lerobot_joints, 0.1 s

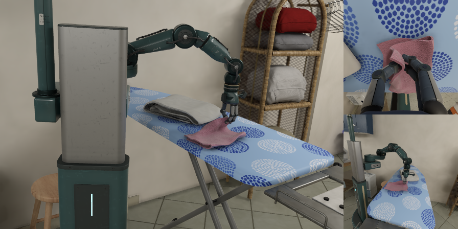R joints 32 56 61 64 0 55 58, 188 -503 961, 0 0 -100, -83 -55 0, 0, tips 0 -4 122, 10 7 124, -10 2 122. Torso joints 789. Camera -1167 -163 1385, 95 -8 -29, -6 -100 6
{"j1.pos": 32.4, "j2.pos": 56.4, "j3.pos": 60.8, "j4.pos": 64.3, "j5.pos": 0.0, "j6.pos": 54.8, "j7.pos": 57.6, "grip.pos": 0, "thumb_x.pos": 0.0, "thumb_y.pos": -3.8, "thumb_z.pos": 122.2, "index_x.pos": 9.7, "index_y.pos": 6.7, "index_z.pos": 123.5, "middle_x.pos": -9.7, "middle_y.pos": 2.0, "middle_z.pos": 122.2, "t1.pos": 788.9}

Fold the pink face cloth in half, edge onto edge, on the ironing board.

{"j1.pos": 33.3, "j2.pos": 55.7, "j3.pos": 62.8, "j4.pos": 63.4, "j5.pos": 0.0, "j6.pos": 53.8, "j7.pos": 57.3, "grip.pos": 0, "thumb_x.pos": 0.0, "thumb_y.pos": 26.8, "thumb_z.pos": 98.5, "index_x.pos": 9.7, "index_y.pos": -19.5, "index_z.pos": 107.6, "middle_x.pos": -9.7, "middle_y.pos": -20.7, "middle_z.pos": 107.7, "t1.pos": 788.9}
